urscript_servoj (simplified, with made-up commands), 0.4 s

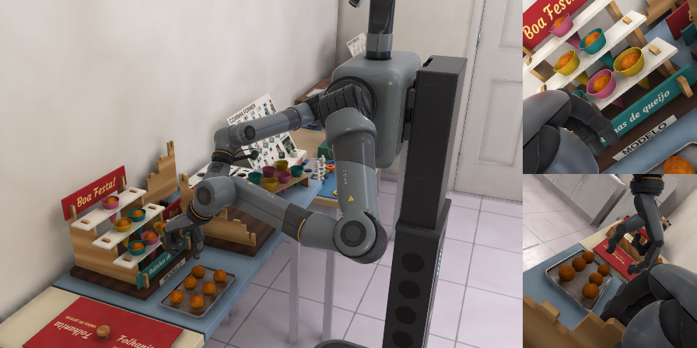R joints 47 24 -64 98 76 -49 -32, 444 160 120, -2 21 -98, -13 97 21, 22, tips 17 28 123, 25 67 125, 6 66 125, -14 66 121. L joints -29 41 3 131 27 -60 19, 410 378 112, -1 0 -100, -100 -3 1, 46, tips 16 -15 124, 26 -78 125, 6 -78 124, -13 -40 67. Torso joints 742. Base. Camera -256 1287 837, 40 -81 -42, -90 -44 -1
right: servoj([0.8223, 0.4268, -1.1231, 1.7084, 1.3255, -0.8476, -0.5603])
right: rq_move(197)
right: set_thumb([0.017, 0.028, 0.123])
right: set_index([0.025, 0.067, 0.125])
right: set_middle([0.006, 0.066, 0.125])
right: set_ring([-0.014, 0.066, 0.121])
left: servoj([-0.5097, 0.7092, 0.0490, 2.2790, 0.4787, -1.0503, 0.3394])
left: rq_move(133)
left: set_thumb([0.016, -0.015, 0.124])
left: set_index([0.026, -0.078, 0.125])
left: set_middle([0.006, -0.078, 0.124])
left: set_ring([-0.013, -0.040, 0.067])
set_torso([0.742])
set_base([0.000, 0.000, 0.0000])

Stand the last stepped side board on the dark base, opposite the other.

right: servoj([0.8295, 0.4327, -1.1157, 1.7239, 1.3258, -0.8576, -0.5454])
right: rq_move(199)
right: set_thumb([0.017, 0.028, 0.124])
right: set_index([0.025, 0.066, 0.125])
right: set_ring([-0.015, 0.066, 0.121])
left: rq_move(132)
